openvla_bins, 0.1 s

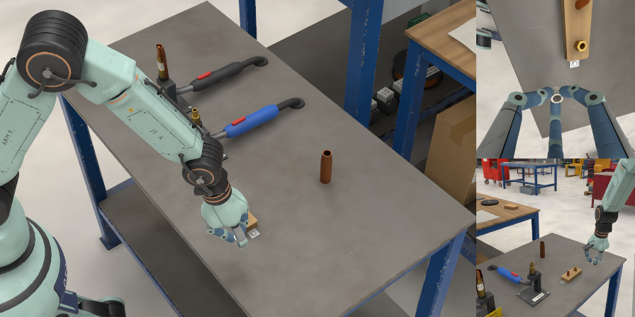R -2 166 1499, 25 64 73, 97 -14 -21, 14, tips 0 -13 146, 14 8 146, -14 8 146. Base. Camera 2081, -5 -68 -73

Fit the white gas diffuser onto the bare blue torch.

123 111 134 127 120 118 0 128 128 128 128 128 128 128 128 128 128 128 128
